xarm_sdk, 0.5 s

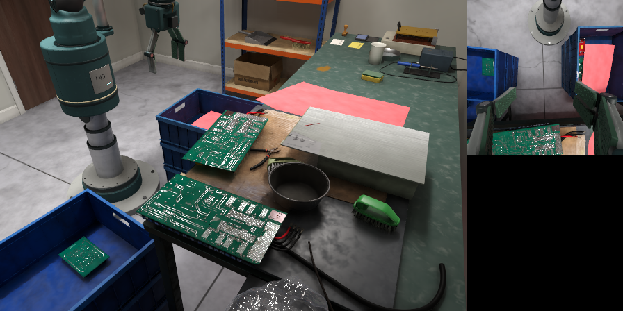R 632 -99 978, -9 3 -100, 5 100 2, 135. Camera 1424 -1038 1412, -39 71 -58, 88 47 0
arm.set_servo_cartesian([631.6, -98.9, 977.8, 178.6, -5.1, 177.1])
arm.set_gripper_position(699)

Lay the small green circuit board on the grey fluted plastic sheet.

arm.set_servo_cartesian([616.9, -224.4, 968.3, 180.1, -7.1, 175.4])
